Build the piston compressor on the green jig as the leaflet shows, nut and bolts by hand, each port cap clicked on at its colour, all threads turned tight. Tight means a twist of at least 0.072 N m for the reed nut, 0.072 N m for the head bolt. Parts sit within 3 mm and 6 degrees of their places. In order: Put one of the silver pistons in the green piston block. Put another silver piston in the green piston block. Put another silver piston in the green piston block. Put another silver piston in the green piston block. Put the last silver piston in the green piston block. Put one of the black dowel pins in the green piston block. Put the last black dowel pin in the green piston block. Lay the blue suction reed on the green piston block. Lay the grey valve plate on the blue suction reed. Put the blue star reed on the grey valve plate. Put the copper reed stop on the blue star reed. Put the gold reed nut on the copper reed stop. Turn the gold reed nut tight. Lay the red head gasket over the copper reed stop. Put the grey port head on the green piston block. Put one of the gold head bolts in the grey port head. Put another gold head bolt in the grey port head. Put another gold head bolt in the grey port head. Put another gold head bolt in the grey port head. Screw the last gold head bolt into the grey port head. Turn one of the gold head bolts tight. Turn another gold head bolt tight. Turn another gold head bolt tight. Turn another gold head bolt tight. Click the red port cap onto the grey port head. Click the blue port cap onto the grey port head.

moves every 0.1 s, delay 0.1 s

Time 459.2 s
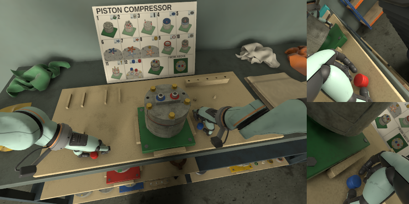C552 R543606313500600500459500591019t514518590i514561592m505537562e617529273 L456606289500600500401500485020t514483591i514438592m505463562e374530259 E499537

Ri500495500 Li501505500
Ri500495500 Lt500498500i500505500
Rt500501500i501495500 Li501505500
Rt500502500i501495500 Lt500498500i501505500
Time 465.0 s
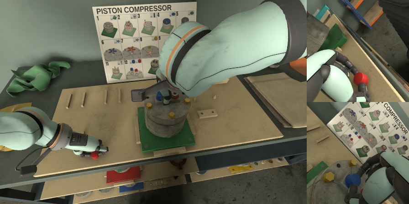C551 R507565313501600500485500599008t515524590i516552592m505538553e581497285 L456606289500600500401500485009t514476591i515448592m505462553e375530259 E499537

L501498499
R500496498
hold
hold
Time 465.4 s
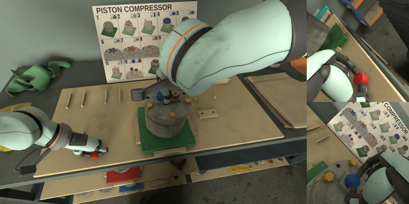C552 R507565312501600500485500599008t515524591i516552592m505538553e581496284 L456606288500600500401500485009t514476591i516448592m505462553e375529258 E499537

Rt501508497i501492496 L503485499501497500500
Rt500500499i500499500 L505471501501494500500
Rt500499500i500501500 L508469502500491500500
Rt500498500i500502500 L510472502500489500500t501492496i501510495
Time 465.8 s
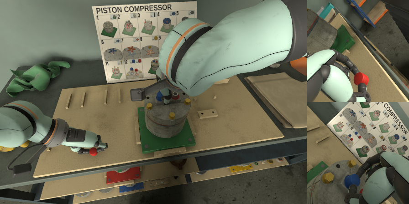C552 R507565312501600500485500599009t515524591i516553593m505538553e581496284 L458598289500600501402500479009t514476591i516448592m505462553e374527256 E499537

R501499499t500497500i500502499 L511473504500489500500t501493497i501509496e505485503
Rt500496501i500502499 L511475503499490500500t501491496i502511495e512470506
Rt499493501i499508499m500499503 L511479502499492500500t501490496i502511494e519454507
Rt499496499i498507499m500499506 L507483501500493500500t501492496i502510495m500500499e525448504
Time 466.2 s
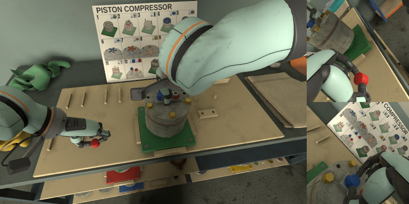C552 R507564312501600500485500599014t515520591i516556592m505538553e582496284 L462587291500600499407500463009t514476591i516448592m505462553e377518257 E499537

Ri498504499m500499506 L504484501501493501500t501494497i501508496e525452500
Rm500500505 L503484501501494501500e524460498
Rm500500504 L504485502500494500500e523469498
L505486503500494500500e517477497
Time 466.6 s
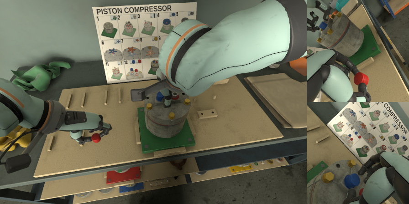C551 R507565313501600500485500599019t514517590i514561591m505537560e581496285 L464581292500600500411500454009t514476591i515448592m505462552e387498257 E499537

L506485502500494501500e512485497
L510473503500489501500e513480492
R501497499t500499500i500502500 L515458504501482500500e514477487
R505491499500497500500t499496500i499504500 L522453507501478500500t500493496i501509495e518478492
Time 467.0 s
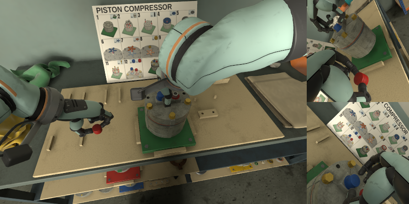C552 R507565312501600500485500599020t514517590i514562591m505537562e581496284 L469568294500600500422500438009t514476591i515448592m505462552e394486251 E499537

R510484500500494501500 L528456511500475500500t501491496i502510494e526479501
R522485503500486501500 L537468516500474500500t500489495i502512493e540478514
R535489505500477500500i500501500 L545481520501475500500t501488494i503513492e553480525
R543492506500472500500 L550492521501476500500t501486493i503514491e560487531
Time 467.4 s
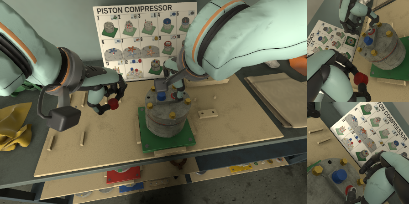C551 R514559314501600500468500595025t513513590i513565591m505537562e591498281 L481555300499600500447499415008t514476591i515448592m505462552e406478253 E499537

R544493506500471501500 L551500521501477499500t502485493i503515491e561497534
R542493506500471500500 L549506520501478499500e560506534
R540492506500471500500 L546509519501479499500e558514533
R539492506500471500500 L538510516501482499500e548517527
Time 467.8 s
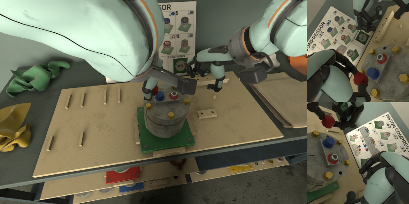C552 R535556317500600500427500568025t513513590i513565591m505537562e616511265 L505556310499600499484499401008t514476591i515449591m505462552e438477269 E499537

R539492506500471500500 L528509513501486499500e536516520
R535493505500475499500 L516505508501491499500e521512513
R527494503500480499500 L505501502
R515496501499487499500 Li503514492
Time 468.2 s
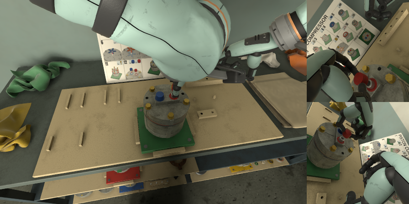C552 R549554319499600501408499540025t513513590i513565591m505537562e621515259 L514559314499600500498500400008t514476591i515449591m505462552e448481274 E499537

Lt501490495i502510495
Lt501494497i501507497
hold
hold
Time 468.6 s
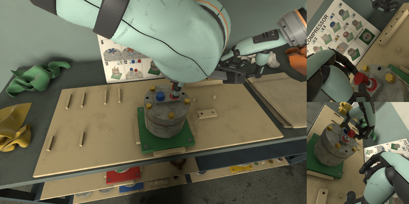C552 R552554320500600500406500533025t513513590i513565591m505537562e622516259 L514559314500600500498500400008t514476591i515448592m505462552e448481274 E499537

hold
hold
R497498499 L497499499
hold
hold
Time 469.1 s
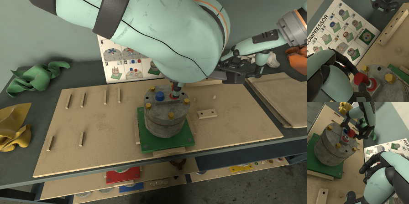C551 R552554320500600500406500533025t513513590i513565591m505537562e621516259 L514560314500600500498500400009t515476591i515448592m505462552e448481275 E499537

L499498499
hold
L499500499
L499504499
L499507498
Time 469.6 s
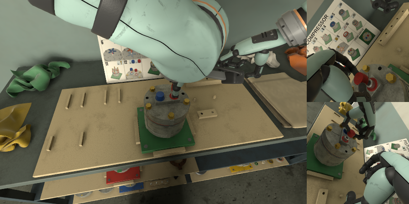C551 R552554320500600500406500533025t513513590i513565591m505537562e621516259 L514560314500600500498500400009t515476591i515448592m505462552e448482275 E499537

L499506498
L499505498
L499504499
L499503499
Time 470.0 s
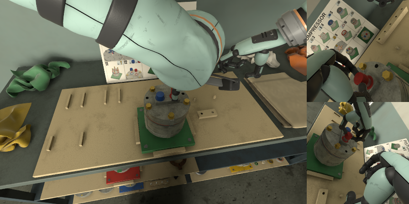C552 R552554320500600500406500533025t513513590i513565591m505537562e621516259 L514563314500600500498500400009t515476591i515448592m505462552e449482276 E499537

L499501499
hold
L499499499
hold
hold
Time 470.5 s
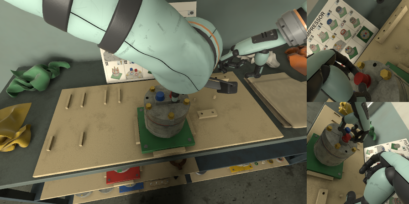C552 R552554320500600500406500533025t513513590i513565591m505537562e621516259 L514564314500600500498500400009t515476591i515448592m505462552e450483276 E499537

L499502499
L499504499
L499504499
L499505499t500493497i502509496
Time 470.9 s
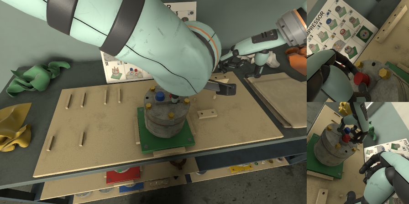C551 R552554320500600500406500533025t513513590i513565591m505537562e622516259 L514566314500600500498500400009t515476590i515448592m505462552e450483277 E499537

Lt500491496i502511495
L499502499t500490495i502512494
L499498499t501488495i503513493
L499494499t501486494i503515492
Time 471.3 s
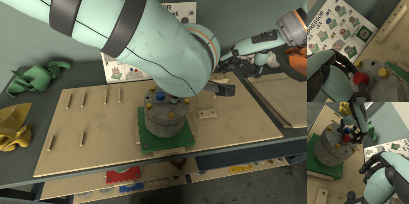C551 R552554320500600500406500533025t513513590i513565591m505537562e622516260 L514566314500600500498500400008t514476590i515448592m505462552e450484277 E499537

Lt501485493i502516491
hold
Lt502485492
hold
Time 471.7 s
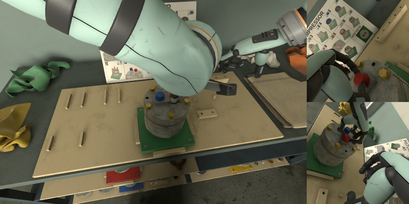C552 R552554320500600499406500533025t513513590i513565591m505537562e621516259 L514565314500600500498500400008t513476591i517448592m505462552e450483276 E499537

Lt502490495i501511494
Lt500497499i500503499
Lt500501500i500499500
Lt499502500i499498500
Lt499502500i500498499
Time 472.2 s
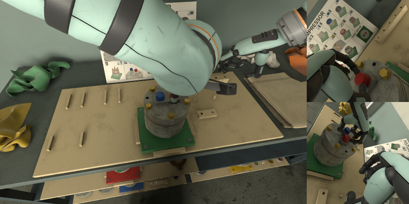C552 R552554320500600500406500533025t513513590i513565591m505537562e622516259 L514565314500600500498500400010t514477592i517447593m505462552e450483276 E499537

Lt499503499i500498499
Lt499506499i499492499m500501502
Lt500505499i498493499m500501505
Lt501502500m500500506
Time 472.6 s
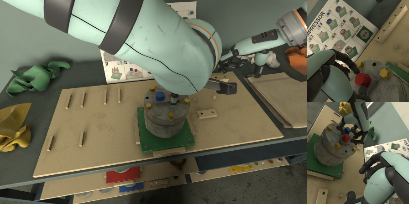C552 R552554320500600500406500533025t513513590i513565591m505537562e621516259 L514565314500600500498500400017t512482591i516441592m505463553e450483276 E499537

Li498499500m500499506
Lm500500505
L499498499m500501504
L497495498500501500500t500504500i499496500
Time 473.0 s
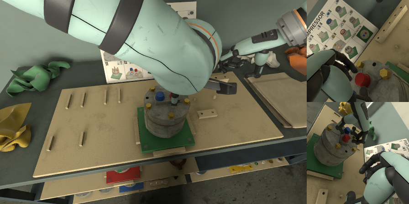C552 R552554320500600500406500533025t513513590i513565591m505537562e621516259 L514565314500600500498500400020t513483591i514439592m505463561e450483276 E499537

L492487498500504500500m500500501
L483483496500510500500
L468486493500519500500
L455491492500526500500
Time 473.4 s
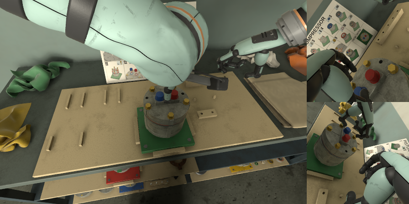C551 R551554320500600500406500533025t513513590i513565591m505537562e621516259 L508560313499600500486500401025t513486591i513435592m505464562e442482275 E499537

L450492492500529500500
L450493491499529500500
L452493491499529500500
L452492491499530500500
